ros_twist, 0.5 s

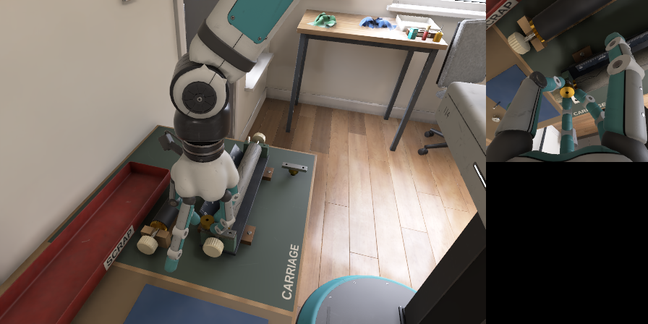R 540 182 84, 0 1 -100, -99 -15 0, 24, tips 0 -20 146, 90 -29 145, 11 17 146, -12 16 147, -100 -33 140. Base. Camera 398 515 495, 19 -77 -61, -96 -27 4

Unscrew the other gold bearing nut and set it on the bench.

twist: {linear: {x: -0.001, y: 0.000, z: 0.000}, angular: {x: 0.00, y: 0.00, z: -0.58}}
gripper: {position: 0.030}
thumb: {thumb_x: 0.000, thumb_y: -0.002, thumb_z: 0.000}
index: {index_x: 0.023, index_y: -0.007, index_z: -0.014}
middle: {middle_x: 0.004, middle_y: 0.006, middle_z: 0.000}
ring: {ring_x: -0.005, ring_y: 0.007, ring_z: 0.002}
little: {little_x: -0.015, little_y: -0.005, little_z: -0.012}
cmd_vel: {linear: {x: 0.000, y: 0.000}, angular: {z: 0.000}}
